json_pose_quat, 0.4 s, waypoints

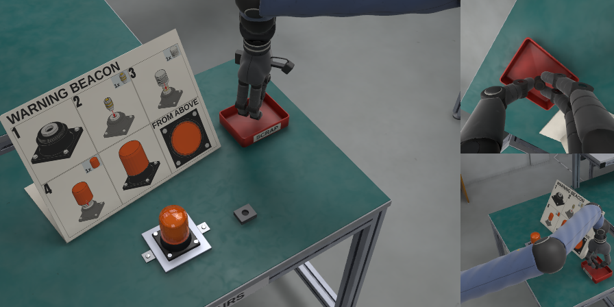R 907 -305 59, 0 0 -100, -52 85 0, 10, tips 0 -16 176, 15 16 178, -15 17 178. Camera 89 351 1080, 54 -38 -75, -58 -81 -1
{"arm": {"position": [0.907, -0.305, 0.059], "rotation": [0.001, 0.272, -0.962, 0.001], "gripper": 0.010, "thumb": [0.000, -0.016, 0.176], "index": [0.015, 0.016, 0.178], "middle": [-0.015, 0.017, 0.178]}}

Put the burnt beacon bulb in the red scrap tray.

{"arm": {"position": [0.906, -0.304, 0.038], "rotation": [-0.001, 0.272, -0.962, 0.001], "gripper": 0.000, "thumb": [0.000, -0.007, 0.172], "index": [0.015, 0.009, 0.175], "middle": [-0.015, 0.009, 0.175]}}
